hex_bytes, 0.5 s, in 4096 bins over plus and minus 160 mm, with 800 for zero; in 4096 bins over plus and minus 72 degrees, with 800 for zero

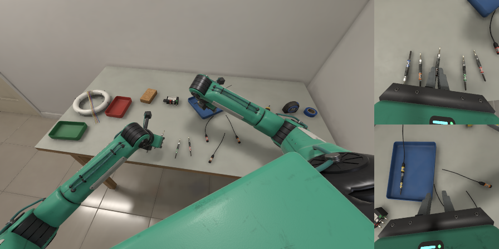R 124 565 570, 34 89 31, 67 0 -74, 28. L -137 620 413, 19 86 47, 94 -2 -34, 7. Camera 1464, 0 77 64, 100 0 0

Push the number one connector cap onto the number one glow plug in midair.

436BDD66C870806739BECA94A4C5E765E7CB75CFFF
